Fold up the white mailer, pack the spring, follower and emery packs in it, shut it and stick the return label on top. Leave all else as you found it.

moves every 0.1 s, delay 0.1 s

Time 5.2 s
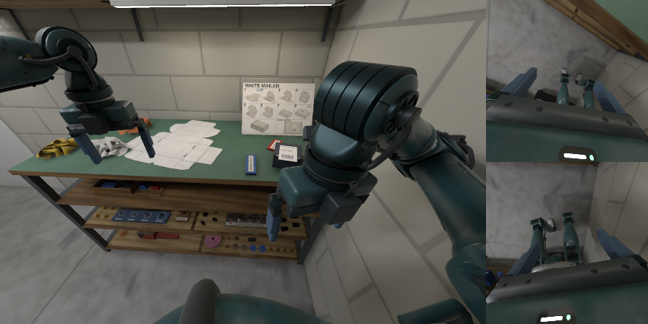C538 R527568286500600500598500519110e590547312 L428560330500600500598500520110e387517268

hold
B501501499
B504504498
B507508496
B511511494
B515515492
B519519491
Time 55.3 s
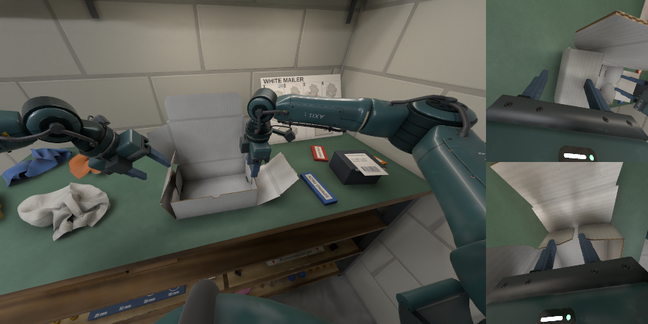C538 R507586349492599514519515403044e583533315 L441575336534584542588456518069e375528255

L524515505502501487500
L521516504502500489500
L516516503501500493492
L510513502499501503500e506498511
L503510501498501512490e510485514
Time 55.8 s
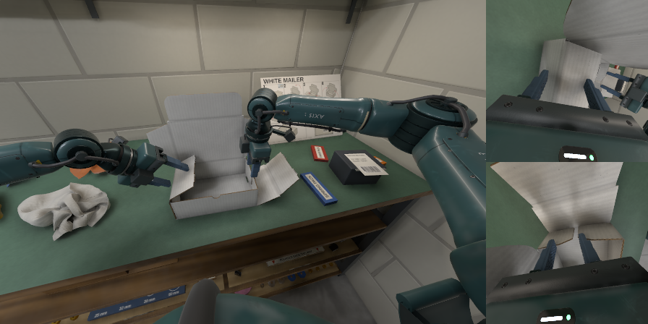C538 R507586349492599514519515403044e583533315 L453583338552573545576437515066e375536258

L500509501497500516500e513484517
L500509502496500517500
L500507503496500517500
L499506504497500518495
L499506504497500519500
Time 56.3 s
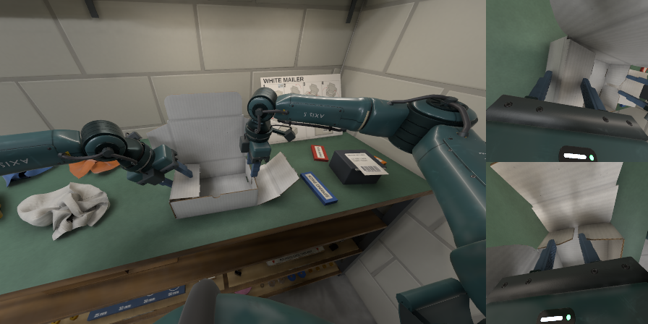C538 R507585349492599514519515403044e583533315 L454586339530586541590460518056e382528267

L498505503496500519492
L497505503496499518494
L497506503498500517490
L494511504502500514490
L492517506507499509491e507498506
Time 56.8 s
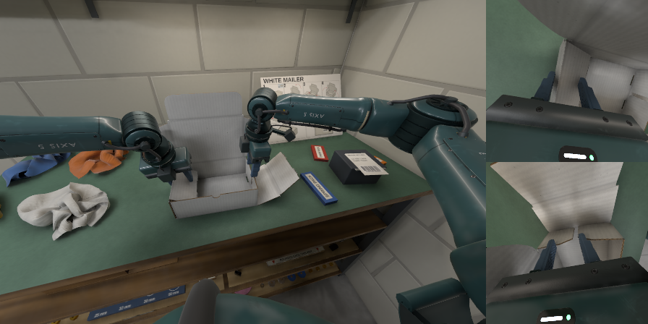C538 R507585349492599514519515403044e583533315 L452588340500594535598493519041e394521277

L494521507511499505500
L496520506511500503497
L498513503
L497506501502500500470
L496503500
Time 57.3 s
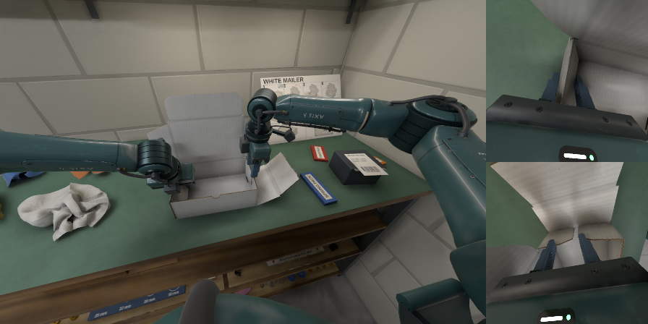C538 R507586349492599514519515403044e583533315 L450597343490587549598500519030e396523280

L496502500
L498501500
L500501500
hold
hold
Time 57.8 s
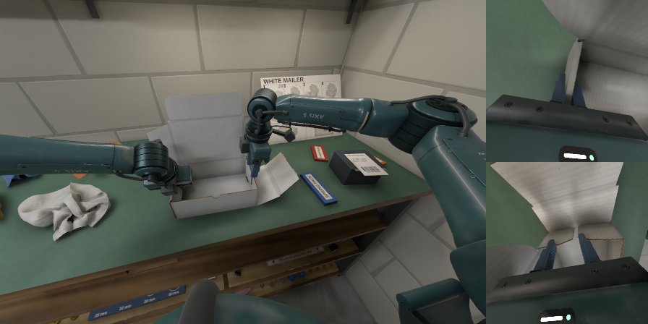C538 R507586349492599514519515403044e583533315 L448597342489586550598501520008e394523279

hold
L501502501499500499509
L501505501
L500509501
L500514500499501499509
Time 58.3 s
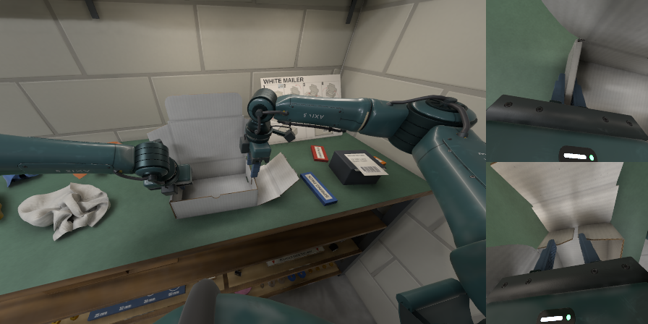C538 R507586349492599514519515403044e583533315 L448597342489586549598501520009e395523279

L500517500
L500518500
L500520501
L500519501
L500518501
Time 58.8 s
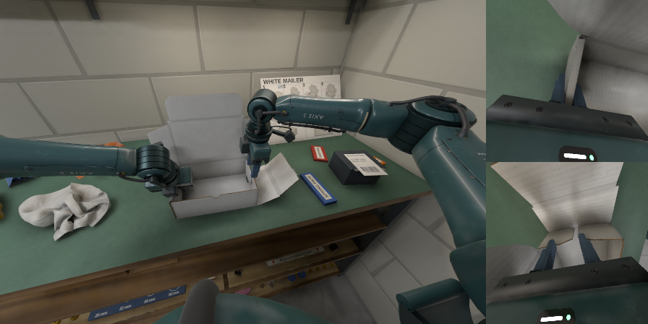C538 R507586349492599514518515403044e582533316 L448600343490587548598501520010e395525280

hold
hold
hold
L497518501501501505511
L495519501500501509520
L493519501500501510500
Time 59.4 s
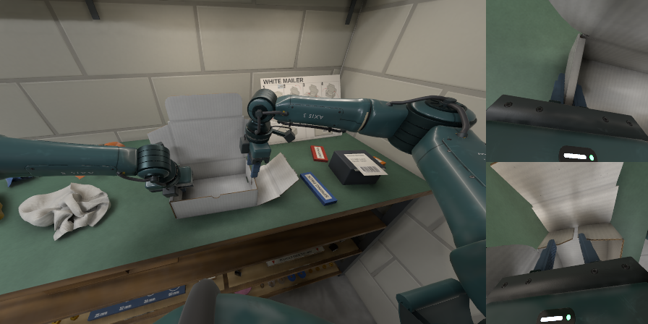C538 R507586349492599514518515403044e582533316 L448600342488587547598503520015e395525280

L493519501501500510500
hold
hold
L496519502503499504500
hold
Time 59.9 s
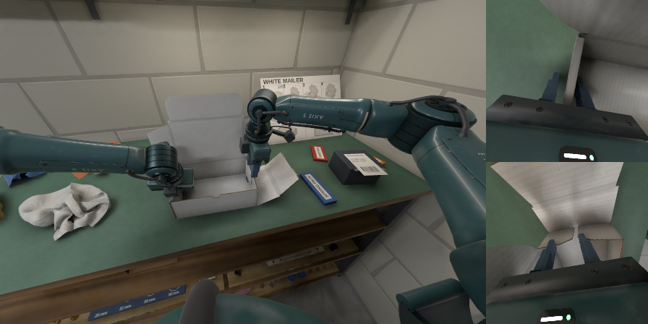C538 R507586349492599514518515403044e582533316 L447600342481587545598512518030e398523282

hold
R500499499 L501508504504500495494
R501492500499498499476 L505499505505500488488
R504487500500492499500 L503496506505499491500
R510486501502483498500 L501497504504499497482
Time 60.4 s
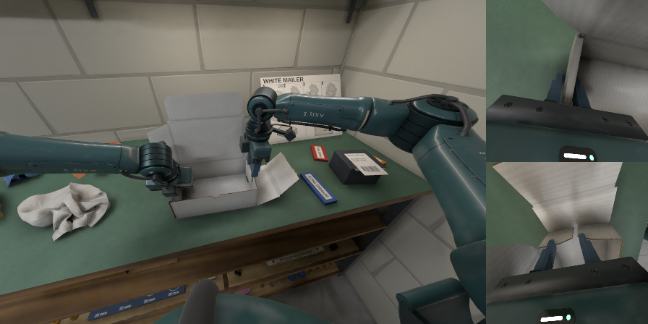C538 R508584348493599513520514403041e583532315 L448599342489588546598503518018e395524279

R519487501504470495500
R526488501506459493500e522493489
R532490503507451492500e526494486
R536491504507447491500
R538494505507448492500
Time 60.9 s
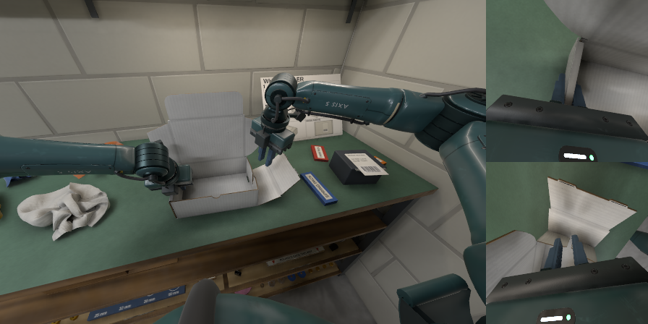C538 R519577349493598517573517434020e592529310 L448599343491587549598500519009e394524279

R540497506507451492500
R545504510506458490500
R545510512505466489500
R530521509503480492500
R512527504501493495500
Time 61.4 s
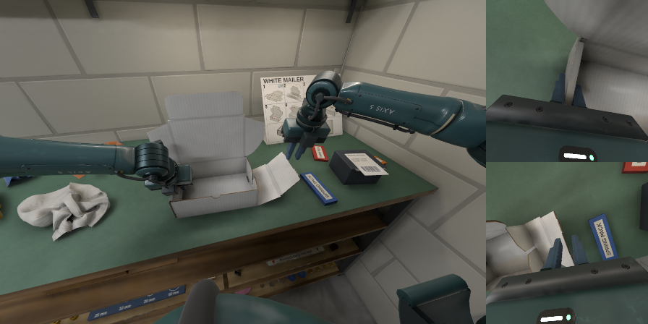C538 R542577353493597523599504512020e608533299 L448598343490587549598500519009e394524279

R501519501
hold
hold
hold
L500501500
hold
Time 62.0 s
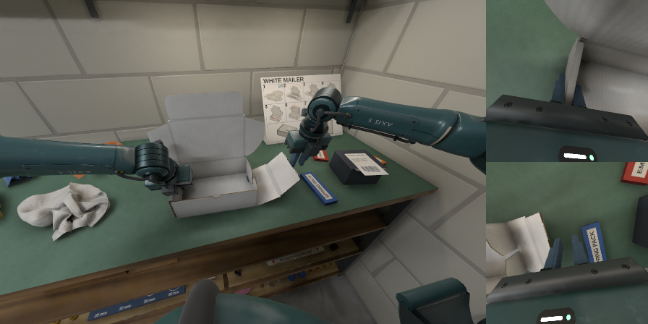C538 R544585354496597523598500518020e609536298 L448598343490587549598500519009e394524279

R501500499
L499501499
hold
L500501500
hold
R498499500
R492494500501499502500
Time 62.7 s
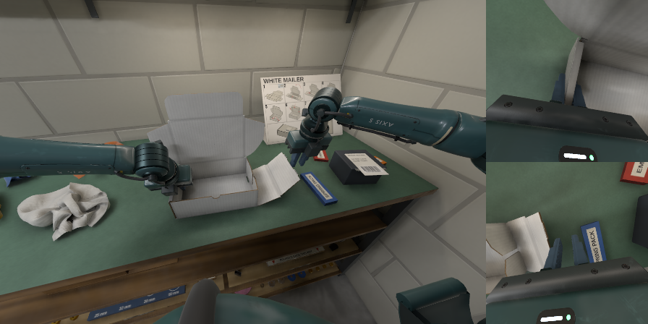C538 R545584354496597523598500518020e609536298 L448599343491587548598500519009e394524279

R485488499501499505512
R477481497501500509500e498493501 L500501500501500500500
R469477494500500512520
R462479493500500515500
R459484493501501516517
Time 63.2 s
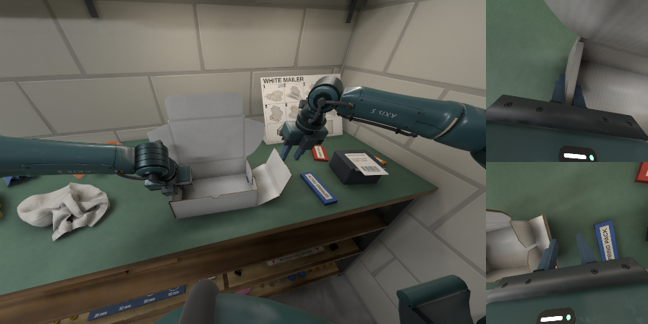C538 R535577353484596525598512518041e608533299 L448599343490587548598500519009e394524279

R466492494502501515500
R474499495502501513516
R481503496500501511500
R483505497499500511500
R480509497498500512500
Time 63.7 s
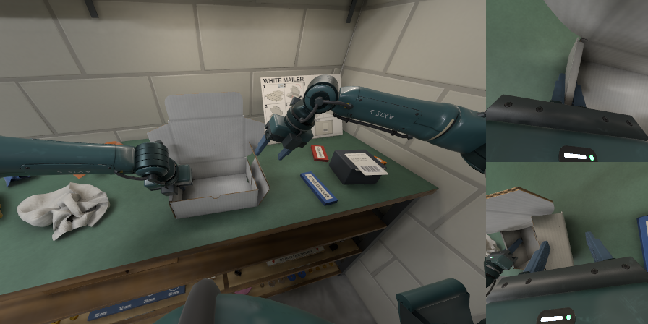C538 R519573350461588527592536517070e607535301 L448599343490587548598500519009e394524279

R477512496497500514500
R475514495497500515500
R476516495498500513500e501511500
R479516496498500510500
R483516497499499506492
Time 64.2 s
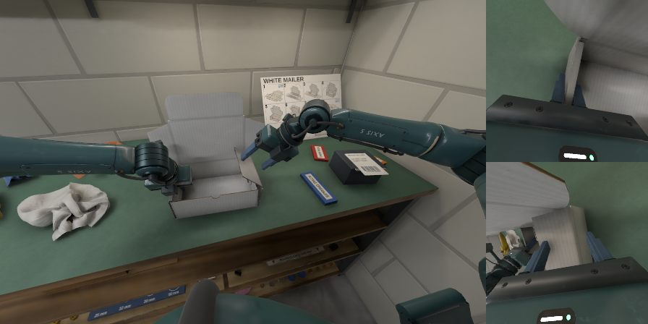C538 R506579347440576524580558515070e607542301 L448599342490587548598500519009e394524279

R491514498500499497500
R498509499502500489487
R501507501503500484500
R500506502503500483500
R499506503503500483500
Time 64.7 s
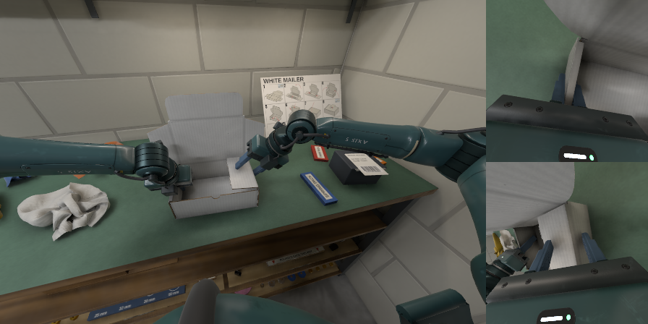C538 R502585347446581524584552516056e602542305 L448599342490587548598500519009e394524279

R499505503504500482495
R500505503504500481500
R501505503503500481494
R501505503503500482500
R502505504505500483490
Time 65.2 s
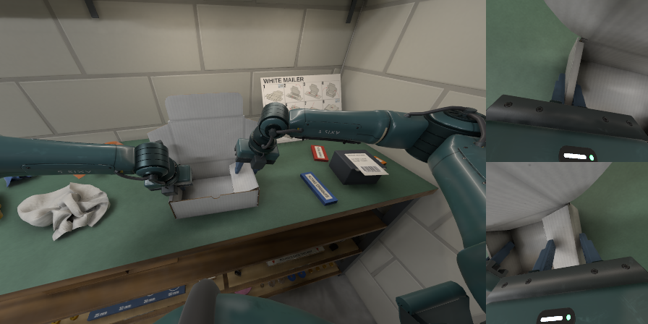C538 R502587348475592530596520519046e589535313 L448599342490587548598500519009e394524279

R504511506508501488500e485492505
R505516508510501495493
R504520508511500499500
R502519507511500501500
R502514504507500501500
